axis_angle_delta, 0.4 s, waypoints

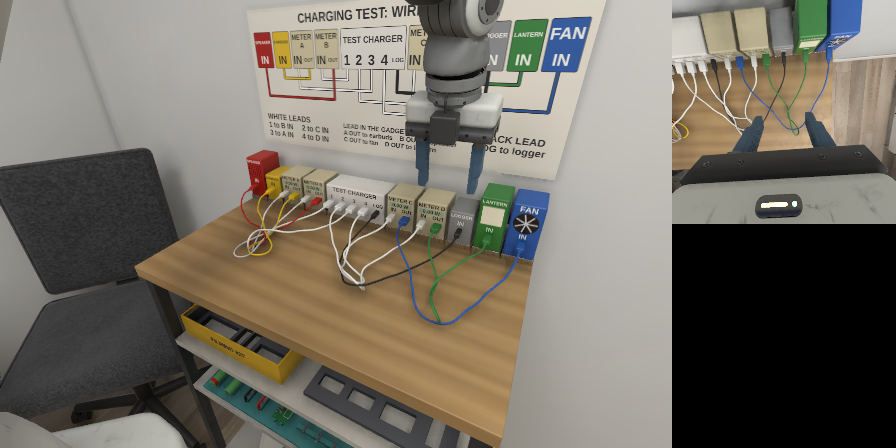R 321 -509 193, 12 -11 -99, -68 -74 0, 60. Base. Camera -108 -260 398, 85 -16 -50, -21 -98 -5

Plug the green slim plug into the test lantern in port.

done
